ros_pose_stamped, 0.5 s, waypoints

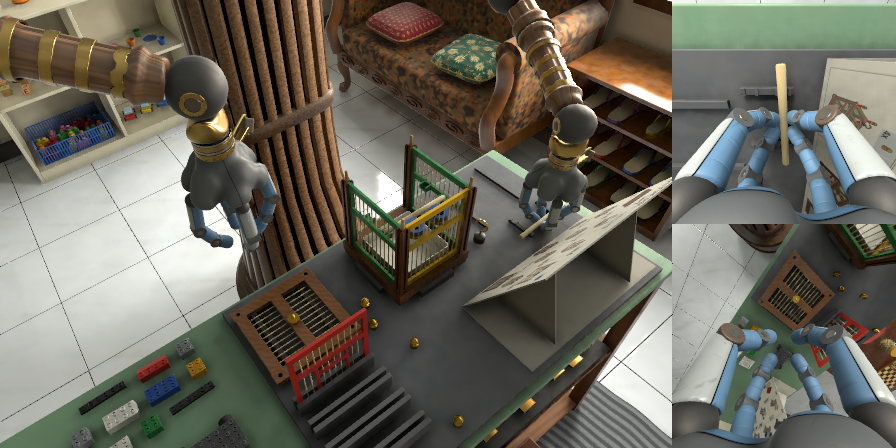R 462 -359 340, 0 0 -100, 100 -8 0, 37, tips 0 -28 179, 28 0 179, 0 28 179, -28 0 179. L 618 332 34, 0 0 -100, 71 71 0, 14, tips 0 18 178, 16 -3 177, 3 -15 177, -17 2 177. Base. Camera 1054 -528 973, -58 35 -73, 58 81 -7
right_pose: {position: {x: 0.4616, y: -0.3590, z: 0.3401}, orientation: {x: -0.736, y: -0.677, z: -0.001, w: 0.002}}
right_gripper: {position: 0.0369}
right_thumb: {thumb_x: 0.0000, thumb_y: -0.0282, thumb_z: 0.1785}
right_index: {index_x: 0.0279, index_y: 0.0001, index_z: 0.1788}
right_middle: {middle_x: -0.0001, middle_y: 0.0283, middle_z: 0.1787}
right_ring: {ring_x: -0.0279, ring_y: -0.0001, ring_z: 0.1791}
left_pose: {position: {x: 0.6178, y: 0.3323, z: 0.0341}, orientation: {x: 0.381, y: 0.924, z: 0.000, w: 0.001}}
left_gripper: {position: 0.0138}
left_thumb: {thumb_x: 0.0000, thumb_y: 0.0179, thumb_z: 0.1779}
left_index: {index_x: 0.0164, index_y: -0.0032, index_z: 0.1771}
left_middle: {middle_x: 0.0030, middle_y: -0.0155, middle_z: 0.1775}
left_ring: {ring_x: -0.0171, ring_y: 0.0024, ring_z: 0.1770}
base: {forward: 0.0000, left: 0.0000, turn_left: 0.000}

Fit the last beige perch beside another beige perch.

right_pose: {position: {x: 0.4616, y: -0.3592, z: 0.3401}, orientation: {x: -0.736, y: -0.677, z: -0.001, w: 0.002}}
right_thumb: {thumb_x: 0.0000, thumb_y: -0.0281, thumb_z: 0.1785}
right_index: {index_x: 0.0287, index_y: -0.0003, index_z: 0.1789}
right_middle: {middle_x: 0.0000, middle_y: 0.0284, middle_z: 0.1787}
right_ring: {ring_x: -0.0278, ring_y: -0.0001, ring_z: 0.1791}
left_pose: {position: {x: 0.6097, y: 0.3148, z: 0.0836}, orientation: {x: 0.381, y: 0.924, z: 0.000, w: 0.002}}
left_gripper: {position: 0.0005}
left_thumb: {thumb_x: 0.0000, thumb_y: 0.0125, thumb_z: 0.1750}
left_index: {index_x: 0.0094, index_y: 0.0033, index_z: 0.1731}
left_middle: {middle_x: -0.0030, middle_y: -0.0075, middle_z: 0.1735}
left_ring: {ring_x: -0.0091, ring_y: -0.0021, ring_z: 0.1730}
base: {forward: -0.0001, left: 0.0002, turn_left: 0.000}
